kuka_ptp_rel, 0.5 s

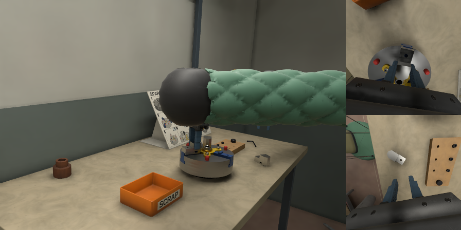R joints 71 54 -70 129 -97 100 151, 599 -200 152, 0 0 -100, 98 20 0, 30. L joints 89 43 -95 108 87 -85 126, 745 144 116, 0 0 -100, 87 -50 0, 32. Torso joints 688. Base. Camera 208 1048 451, 57 -80 -21, -81 -59 5

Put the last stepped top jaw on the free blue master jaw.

R: PTP_REL {A1 0.00, A2 -0.02, A3 -0.01, A4 -0.06, A5 0.00, A6 0.00, A7 -0.03}
L: PTP_REL {A1 -0.21, A2 0.03, A3 0.06, A4 -0.25, A5 0.20, A6 0.18, A7 -0.34}
L: GRIP(45.8)
